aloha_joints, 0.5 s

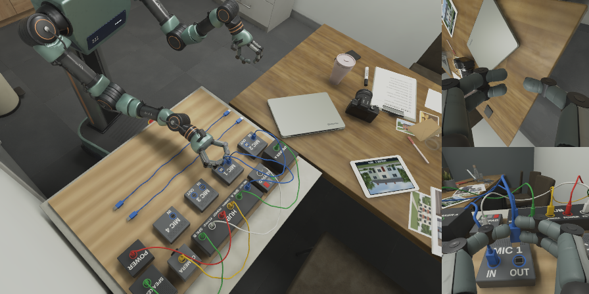R joints 30 -9 70 -52 -22 135, 801 -221 105, 97 -22 -9, -22 -97 -3, 7, tips 0 -14 130, 12 8 131, -12 12 131. L joints 43 1 96 1 -100 0, 688 241 173, 62 0 -78, -78 0 -62, 20, tips 0 19 129, 12 -18 131, -12 -18 131. Torso joints 556. Base. Camera 968 -706 1006, -19 50 -84, 88 48 8
[0.744, 0.011, 1.682, 0.012, -1.752, 0.003, 0.16, 0.000, 0.019, 0.129, 0.012, -0.018, 0.131, -0.012, -0.018, 0.131, 0.530, -0.149, 1.229, -0.909, -0.390, 2.364, 0.06, 0.000, -0.014, 0.130, 0.012, 0.008, 0.131, -0.012, 0.012, 0.131, 0.556, 0.000, 0.000, 0.000]

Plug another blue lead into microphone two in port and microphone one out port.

[0.743, 0.011, 1.683, 0.012, -1.751, 0.003, 0.16, 0.000, 0.019, 0.129, 0.012, -0.018, 0.131, -0.012, -0.019, 0.130, 0.507, -0.137, 1.183, -1.019, -0.327, 2.468, 0.00, 0.000, -0.004, 0.124, 0.012, -0.001, 0.126, -0.012, 0.004, 0.127, 0.556, 0.000, 0.000, 0.000]
